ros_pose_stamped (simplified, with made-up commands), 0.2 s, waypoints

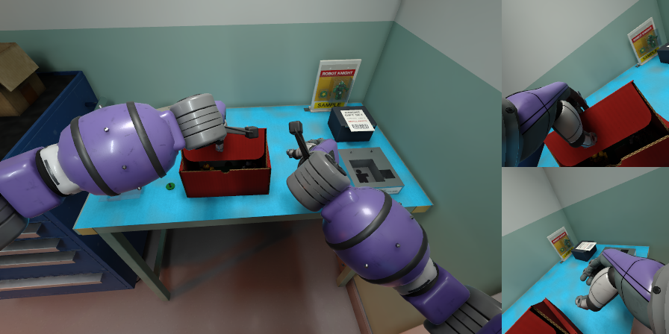R 545 -182 168, 75 28 -60, 30 -95 -8, 30, tips 15 24 124, 23 70 125, 7 69 125, -10 40 66. L 607 1 178, 28 -2 -96, -96 6 -28, 45, tips 16 -17 124, 23 -77 125, 6 -77 125, -10 -41 66. Base. Head -8 47. Camera 147 -11 556, 68 -10 -73, -14 -99 0
right_pose: {position: {x: 0.5452, y: -0.1823, z: 0.1676}, orientation: {x: -0.887, y: -0.118, z: -0.434, w: 0.101}}
right_gripper: {position: 0.0298}
right_thumb: {thumb_x: 0.0149, thumb_y: 0.0244, thumb_z: 0.1245}
right_index: {index_x: 0.0233, index_y: 0.0695, index_z: 0.1254}
right_middle: {middle_x: 0.0065, middle_y: 0.0689, middle_z: 0.1249}
right_ring: {ring_x: -0.0102, ring_y: 0.0401, ring_z: 0.0658}
left_pose: {position: {x: 0.6075, y: 0.0006, z: 0.1775}, orientation: {x: -0.679, y: 0.721, z: -0.103, w: 0.097}}
left_gripper: {position: 0.0454}
left_thumb: {thumb_x: 0.0157, thumb_y: -0.0169, thumb_z: 0.1242}
left_index: {index_x: 0.0233, index_y: -0.0771, index_z: 0.1253}
left_middle: {middle_x: 0.0063, middle_y: -0.0774, middle_z: 0.1251}
left_ring: {ring_x: -0.0099, ring_y: -0.0405, ring_z: 0.0659}
base: {forward: 0.0000, left: 0.0000, turn_left: 0.000}
head: {pan: -0.140, tilt: 0.819}

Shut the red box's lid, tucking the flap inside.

right_pose: {position: {x: 0.5637, y: -0.2312, z: 0.1675}, orientation: {x: -0.900, y: -0.173, z: -0.397, w: 0.054}}
right_gripper: {position: 0.0299}
right_thumb: {thumb_x: 0.0151, thumb_y: 0.0244, thumb_z: 0.1245}
right_index: {index_x: 0.0233, index_y: 0.0696, index_z: 0.1254}
right_middle: {middle_x: 0.0065, middle_y: 0.0690, middle_z: 0.1249}
right_ring: {ring_x: -0.0102, ring_y: 0.0402, ring_z: 0.0652}
left_pose: {position: {x: 0.6013, y: 0.0007, z: 0.1643}, orientation: {x: -0.672, y: 0.713, z: -0.144, w: 0.136}}
left_gripper: {position: 0.0438}
left_thumb: {thumb_x: 0.0162, thumb_y: -0.0180, thumb_z: 0.1247}
left_index: {index_x: 0.0243, index_y: -0.0771, index_z: 0.1253}
left_middle: {middle_x: 0.0063, middle_y: -0.0771, middle_z: 0.1250}
left_ring: {ring_x: -0.0099, ring_y: -0.0395, ring_z: 0.0659}
base: {forward: -0.0001, left: 0.0000, turn_left: 0.000}
